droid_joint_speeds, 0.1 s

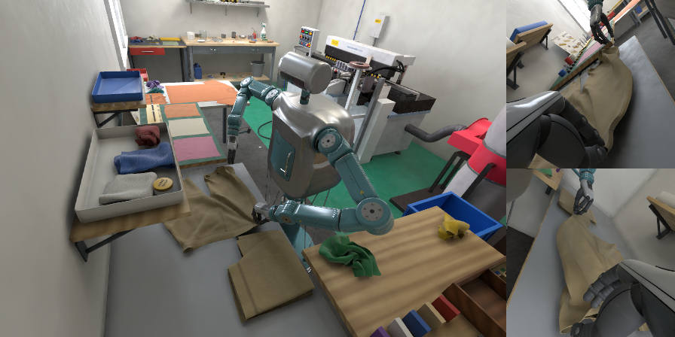R joints 57 88 -87 138 66 -25 -8, 303 -233 78, 4 8 -100, 51 86 9, 34, tips 15 22 124, 21 72 126, 4 72 125. L joints 48 80 -82 130 70 -18 -17, 329 204 51, 10 -18 -98, -45 87 -21, 0, tips 16 -32 123, 21 -42 123, 5 -42 123. Torso joints 308. Base. Camera 678 831 860, -35 -73 -59, -92 38 7

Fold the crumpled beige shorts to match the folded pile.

[-0.30, -0.01, -0.11, 0.19, -2.07, -0.13, 2.23, 0.64, 0.000, 0.000, 0.000, 0.000, 0.000, 0.000, 0.000, 0.000, 0.000, 0.00, 0.00, 0.00, 0.00, 0.00, 0.00, 0.00, 1.00, 0.000, 0.000, 0.000, 0.000, 0.000, 0.000, 0.000, 0.000, 0.000, 0.000, 0.000, 0.000, 0.00]
